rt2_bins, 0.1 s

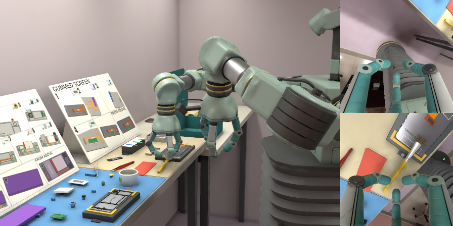R 536 -100 33, 1 0 -100, -98 20 -1, 27, tips 0 -22 132, 18 11 133, -19 11 133. L 380 216 165, 0 -26 -97, 68 -71 19, 30, tips 0 23 147, 20 -12 146, -20 -11 146. Camera 416 1206 458, 8 -98 -20, -100 -8 -1

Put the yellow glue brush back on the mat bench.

0 128 126 128 128 128 128 206 128 128 128 128 128 128 128 128 128 128 128 128 128 128 128 202 128 128 128 128 128 128 128 128 128
